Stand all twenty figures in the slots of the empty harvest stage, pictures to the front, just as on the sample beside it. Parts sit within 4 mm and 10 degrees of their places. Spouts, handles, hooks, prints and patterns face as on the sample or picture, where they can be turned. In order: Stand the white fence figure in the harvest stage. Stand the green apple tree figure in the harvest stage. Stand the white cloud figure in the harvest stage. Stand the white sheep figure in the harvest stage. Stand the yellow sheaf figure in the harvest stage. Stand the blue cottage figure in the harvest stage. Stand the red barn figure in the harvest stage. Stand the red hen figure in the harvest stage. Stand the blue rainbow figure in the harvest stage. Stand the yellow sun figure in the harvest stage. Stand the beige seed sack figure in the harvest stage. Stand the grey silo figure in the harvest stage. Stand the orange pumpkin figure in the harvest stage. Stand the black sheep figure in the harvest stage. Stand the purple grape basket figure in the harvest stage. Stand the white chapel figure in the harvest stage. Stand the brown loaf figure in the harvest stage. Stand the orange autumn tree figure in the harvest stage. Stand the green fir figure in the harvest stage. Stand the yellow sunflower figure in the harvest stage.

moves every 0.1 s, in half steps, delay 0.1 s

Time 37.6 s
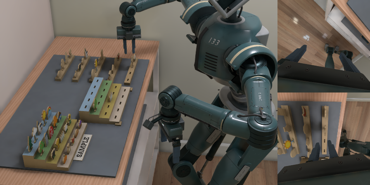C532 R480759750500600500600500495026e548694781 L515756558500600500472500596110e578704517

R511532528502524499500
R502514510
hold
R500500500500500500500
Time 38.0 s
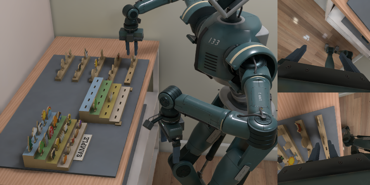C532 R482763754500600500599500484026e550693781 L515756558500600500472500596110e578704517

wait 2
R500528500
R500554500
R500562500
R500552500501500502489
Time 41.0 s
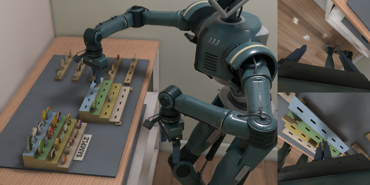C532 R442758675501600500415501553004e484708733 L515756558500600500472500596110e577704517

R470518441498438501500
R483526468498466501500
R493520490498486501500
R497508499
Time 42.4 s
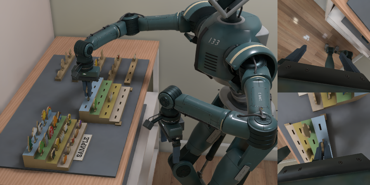C532 R436763663500600499401500516004e481710723 L515756558500600500472500596110e578705517

R500514500
R500512500
R500508500
hold
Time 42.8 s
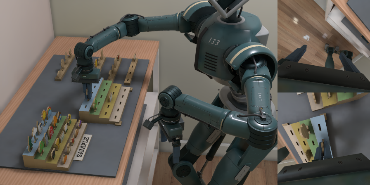C532 R436766663500600499401500516004e482711723 L515756558500600500472500596110e578704517

hold
hold
hold
hold
hold
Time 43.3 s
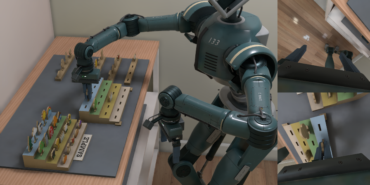C532 R436766663500600499401500516004e482711723 L515756558500600500472500596110e577705517

R500502500500500500511
hold
hold
hold
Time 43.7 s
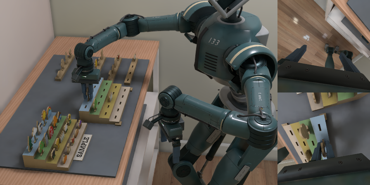C532 R436766663500600499401500516015e482711723 L515756558500600500472500596110e578705517

R500490500
R500470500
R500446500
R500428500
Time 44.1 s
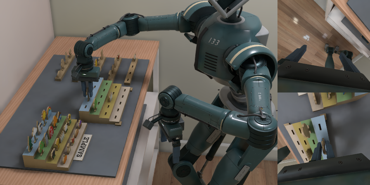C532 R436760663500600499401500516015e481709723 L515756558500600500472500596110e577705517

R502432504
R505458511
R515486533502500499511
R529498566e524496568
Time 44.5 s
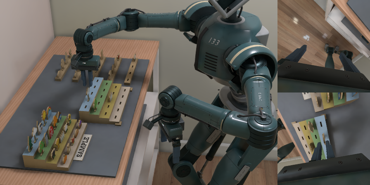C532 R437751666500600500401500516016e482705726 L515756558500600500472500596110e578705517

R540500594500500500500e537494596
R550500614 Le500498500
R555502620
R557498624
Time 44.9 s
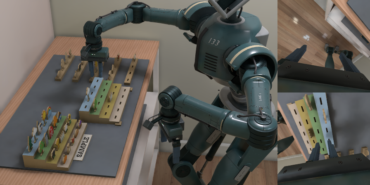C532 R447750689499600499401500516026e492703749 L515756558500600500472500596110e578704517

R557502625
R555500625
R555500625
R557500624
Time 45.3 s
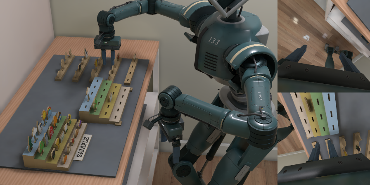C532 R459751715500600499401500516026e512702768 L515756558500600500472500596110e578704517

R557500624
R557500624
R555508625
R555524625e609482528
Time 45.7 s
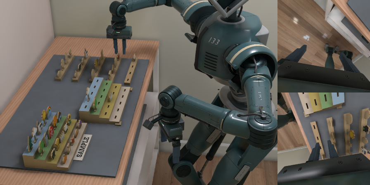C532 R473752745500600499401500515026e536697779 L515756558500600500472500596110e578704517

R556548622
R552574615
R543580595
R529562566
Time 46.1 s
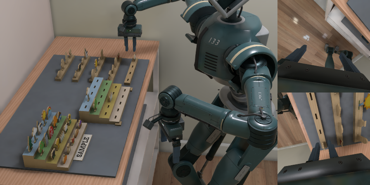C532 R482765765500600499401500516026e553693781 L515756558500600500472500596110e578704517

R515536537
R507514514
R501504502
hold
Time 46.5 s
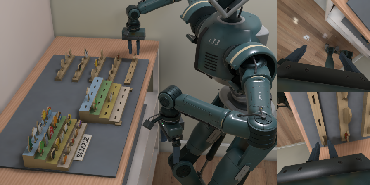C532 R484770770500600499401500516026e555693781 L515756558500600500472500596110e578704517

hold
hold
R499522498
R501540497500500500489
R500536500
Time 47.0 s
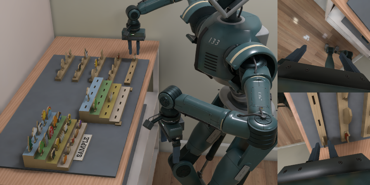C532 R484774769500600500401500515022e553693781 L515756558500600500472500596110e578704517

R501520502500500500478
R500508500
hold
hold
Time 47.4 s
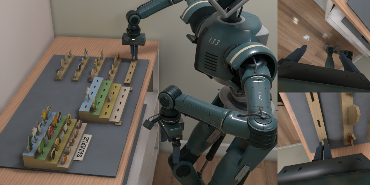C532 R484777769500600500401500515004e553693781 L515756558500600500472500596110e578704517

R500498500
R499480498
R497460495
R492456473
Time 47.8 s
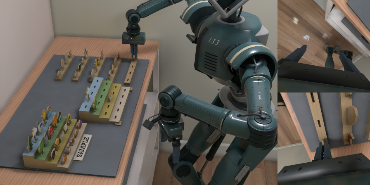C532 R484773769500600500401500515004e554693781 L515756558500600500472500596110e577704517

R486464447
R474478413e464516499
R466492388e438524496
R464500373
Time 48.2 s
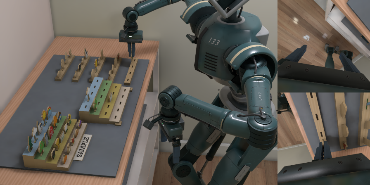C532 R479767752500600500401500515004e546696781 L515756558500600500472500596110e578704517

R465500370
R464500369
R463500367
R464500369
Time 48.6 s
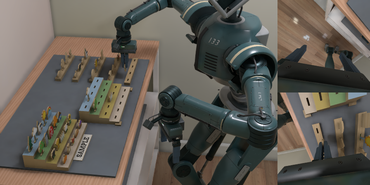C532 R471767721500600500401500515004e525702775 L515756558500600500472500596110e577704517

R464500369e395526442
R463500371e398520431
R464500378e406520423
R471502397e424514428
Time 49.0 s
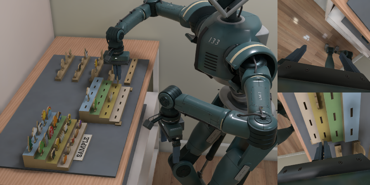C532 R464767697500600500401500515004e503707761 L515756558500600500472500596110e577704517

R479502424e447508443
R488506457e474510468
R497512484e492510488
R499510498
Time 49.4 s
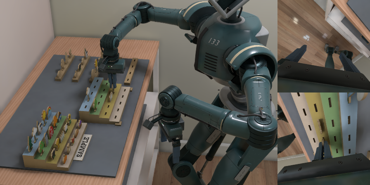C532 R461769686500600500401500515004e496709753 L515756558500600500472500596110e577704517

R500506500
hold
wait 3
R498502501
R498504501
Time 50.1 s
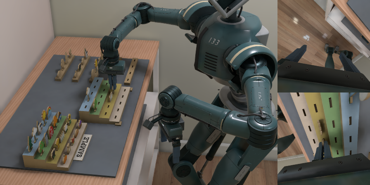C532 R461769686500600500401500515004e496709753 L515756558500600500472500596110e578704517

R500508500
R500512500
R500514500
R500514500
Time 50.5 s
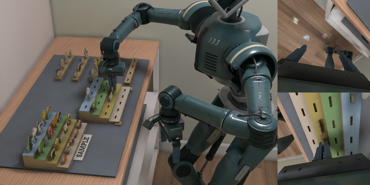C532 R461772686500600500401500515004e496710753 L515756558500600500472500596110e578704517

hold
hold
hold
R500500500500500500511
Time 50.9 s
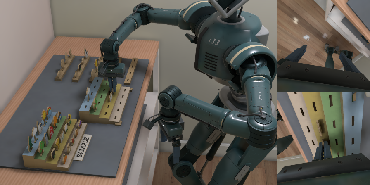C532 R461773686500600500401500515004e496710752 L515756558500600500472500596110e578704517

hold
hold
hold
R500488500
R500468500500502500500
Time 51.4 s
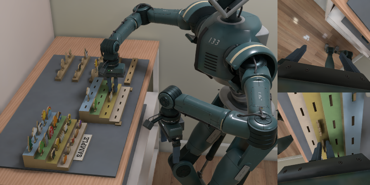C532 R461773686500600500401500515015e496710752 L515756558500600500472500596110e578704517

R498454505500514500500
R498450514500534500500
R497462526500560500511
R496482537500588500500
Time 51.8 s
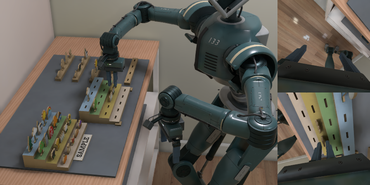C532 R460763688500600499405500532015e498707755 L515756558500600500472500596110e578704517

R494496547500606500500e524490526
R493502550502614499500
R493500550502616499500
R495500549500616500500
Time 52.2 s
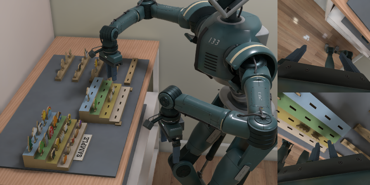C532 R459762698500600500455500589026e503706760 L515756558500600500472500596110e578704517

R495500549500616500500
R495502549500616500500
R492500548500616500500
R493500550502616499500e522490518
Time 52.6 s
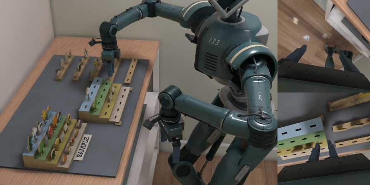C532 R458762709500600500537501593026e509706765 L515756558500600500472500596110e578704517

R493500550502616499500e521488517
R495500549501616502500
R495504546501612502500
R494506543500600500500
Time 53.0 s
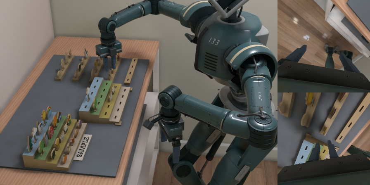C532 R457762719500600500594500533026e514704769 L515756558500600500472500596110e578704517

R495512531500576500500
R498522519502546499500
R500524509502522499500
R499514503500508500500
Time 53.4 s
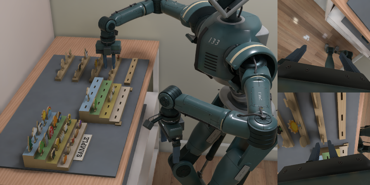C532 R456766725500600501599500486026e515704770 L515756558500600500472500596110e578704517

R500504500
hold
hold
hold
R500518500
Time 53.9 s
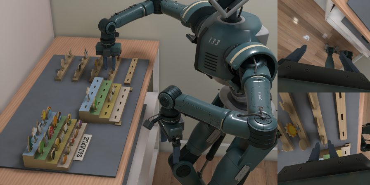C532 R456767725500600500599500484026e515705770 L515756558500600500472500596110e578704517

R498538501
R500544500
R500536500500500500489
R500524500
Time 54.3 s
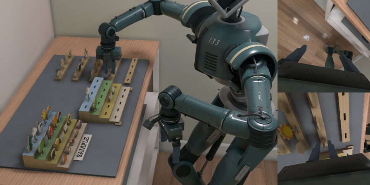C532 R456774725500600500599500484026e515706769 L515756558500600500472500596110e578704517

R500514500500500500474
R500506500
hold
hold
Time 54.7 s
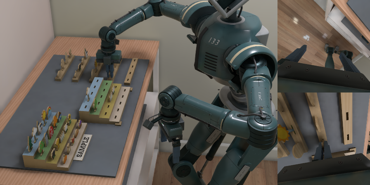C532 R456776725500600500599500484005e514707769 L515756558500600500472500596110e578704517

R500498500
R500480500
R500456496500494500500
R500426482500476500500
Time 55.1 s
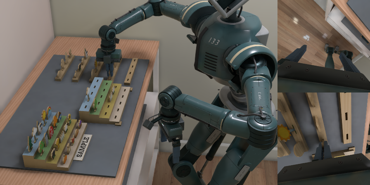C532 R456772725500600500599500486004e515706770 L515756558500600500472500596110e578704517

R499410465500454500500
R500428445500424500500e472486482
R501458428500400500500
R502482420500388500500
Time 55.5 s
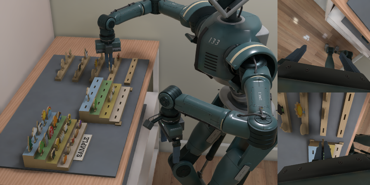C532 R456757714499600500593501536004e510704766 L515756558500600500472500596110e578704517

R501496418499386498500
R501500418499386498500
R501500418500384500500e455500457
R501500418498384501500
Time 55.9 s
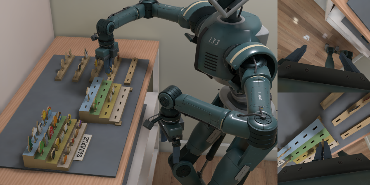C532 R456757697500600500535500594004e500705758 L515756558500600500472500596110e577704517

R501500418498384501500
R503502417499384498500
R503500417500384500500
R501500418498384501500e462502438
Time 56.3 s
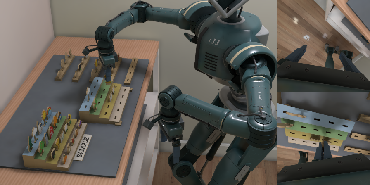C532 R456757679500600500452500588004e491706746 L515756558500600500472500596110e577704517

R501500418498386501500e465498437
R502504426500396500500e470496441
R501512437500410500500
R500534458498438501500
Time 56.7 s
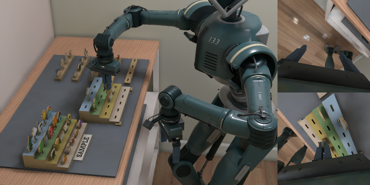C532 R457758663500600500405500531004e484706733 L515756558500600500472500596110e577704517

R500552478498466501500
R501556493500486500500
R499542498
R500522500
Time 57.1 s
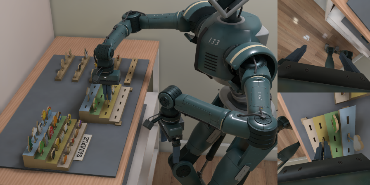C532 R457769660500600500401500516004e484711730 L515756558500600500472500596110e577704517

R500508500
hold
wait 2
R499504498
R499506498
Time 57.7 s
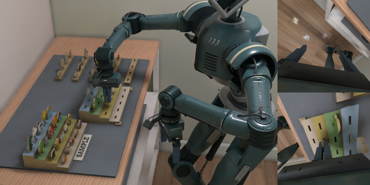C532 R457769660500600500401500516004e484711730 L515756558500600500472500596110e578704517

R501510497
R500512500
R500514500
R500514500
